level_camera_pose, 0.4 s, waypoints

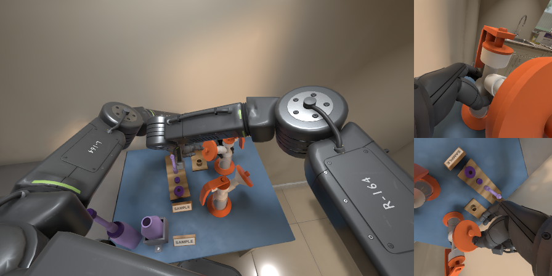R -36 455 337, 74 54 39, -65 73 21, 34, tips 12 16 104, 20 63 105, 5 63 105, -9 34 55, -18 33 49. L 76 562 398, 39 62 -68, -87 -1 -50, 36, tips 17 -19 104, 21 -69 105, 7 -67 105, -8 -36 47, -18 -35 43. Base. Camera 660, 0 76 65, 100 0 0
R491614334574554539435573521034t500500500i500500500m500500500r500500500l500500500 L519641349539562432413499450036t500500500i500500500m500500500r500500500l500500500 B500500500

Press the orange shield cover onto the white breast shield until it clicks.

R493613333569562537429567521066t500481500i500518500m500518500 L519641349538562431414498450037t500502500i500498500m500498500r500501501
